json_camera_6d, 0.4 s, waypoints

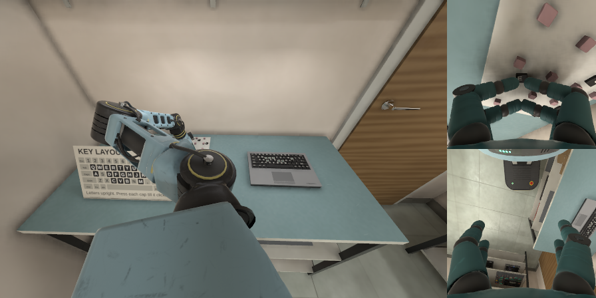R 230 131 65, 0 74 67, -22 -66 72, 112, tips 19 -66 131, 19 66 131, -19 66 131, -19 -66 131. L -174 18 823, 25 63 74, -42 -62 67, 5, tips 19 11 109, 19 -11 109, -19 -6 108, -19 6 108. Base. Head 77 42. Camera 1376, 0 -74 -68
{"right": {"position": [0.230, 0.131, 0.065], "rotation": [-0.976, 0.147, -0.163, -0.220, -0.658, 0.720], "gripper": 0.112, "thumb": [0.019, -0.066, 0.131], "index": [0.019, 0.066, 0.131], "middle": [-0.019, 0.066, 0.131], "ring": [-0.019, -0.066, 0.131]}, "left": {"position": [-0.174, 0.018, 0.823], "rotation": [-0.872, 0.477, -0.113, -0.423, -0.615, 0.665], "gripper": 0.005, "thumb": [0.019, 0.011, 0.109], "index": [0.019, -0.011, 0.109], "middle": [-0.019, -0.006, 0.108], "ring": [-0.019, 0.006, 0.108]}, "base": [0.000, 0.000, 0.000], "head": [1.350, 0.740]}

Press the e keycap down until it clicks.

{"right": {"position": [0.230, 0.130, 0.066], "rotation": [-0.976, 0.147, -0.164, -0.220, -0.658, 0.720], "gripper": 0.112, "thumb": [0.019, -0.066, 0.131], "index": [0.019, 0.066, 0.131], "middle": [-0.019, 0.066, 0.131], "ring": [-0.019, -0.066, 0.131]}, "left": {"position": [-0.153, 0.000, 0.801], "rotation": [-0.907, 0.418, -0.047, -0.331, -0.639, 0.695], "gripper": 0.000, "thumb": [0.019, 0.007, 0.107], "index": [0.019, -0.005, 0.106], "middle": [-0.019, -0.004, 0.106], "ring": [-0.019, 0.004, 0.106]}, "base": [0.000, 0.000, 0.000], "head": [1.348, 0.740]}
